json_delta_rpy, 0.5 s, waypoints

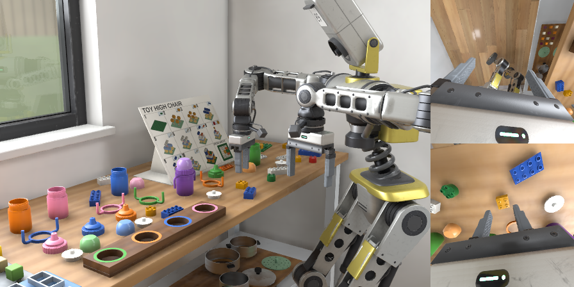R 385 -155 74, -1 0 -100, 62 78 -1, 46. L 311 290 172, 0 0 -100, 50 -87 0, 110. Base. Camera 744 1436 545, -16 -96 -23, -99 17 0

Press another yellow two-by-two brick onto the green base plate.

{"right": {"position": {"x": 0.3, "y": 1.9, "z": -12.0}, "rotation": {"roll": 0.4, "pitch": -0.2, "yaw": 0.5}}, "left": {"position": {"x": -0.2, "y": -0.2, "z": 0.1}}, "base": {"forward": 0.1, "left": -0.1, "turn_left": 0.0}}
